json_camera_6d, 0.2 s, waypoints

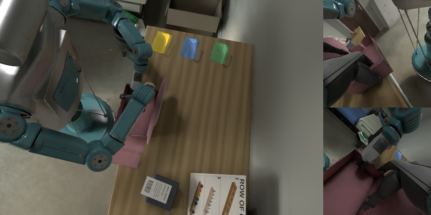R -66 -38 1084, -6 50 86, 27 -82 50, 96, tips 15 -12 123, 21 106 124, 4 105 125. L -129 -94 1168, -8 28 96, 14 -95 29, 3, tips 13 -40 123, 16 -58 124, 4 -60 124. Base. Camera 1919, 8 -30 -95
{"right": {"position": [-0.066, -0.038, 1.084], "rotation": [-0.961, -0.264, 0.082, 0.269, -0.823, 0.501], "gripper": 0.096, "thumb": [0.015, -0.012, 0.123], "index": [0.021, 0.106, 0.124], "middle": [0.004, 0.105, 0.125]}, "left": {"position": [-0.129, -0.094, 1.168], "rotation": [-0.986, -0.162, -0.037, 0.145, -0.946, 0.289], "gripper": 0.003, "thumb": [0.013, -0.040, 0.123], "index": [0.016, -0.058, 0.124], "middle": [0.004, -0.060, 0.124]}, "base": [0.000, 0.000, 0.000]}

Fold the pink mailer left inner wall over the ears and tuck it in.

{"right": {"position": [-0.068, -0.033, 1.093], "rotation": [-0.961, -0.266, 0.082, 0.270, -0.819, 0.506], "gripper": 0.096, "thumb": [0.016, -0.012, 0.123], "index": [0.021, 0.106, 0.124], "middle": [0.004, 0.107, 0.125]}, "left": {"position": [-0.129, -0.094, 1.169], "rotation": [-0.986, -0.161, -0.034, 0.149, -0.961, 0.233], "gripper": 0.000, "thumb": [0.019, -0.070, 0.107], "index": [0.020, -0.038, 0.115], "middle": [0.005, -0.048, 0.119]}, "base": [0.000, 0.000, 0.000]}
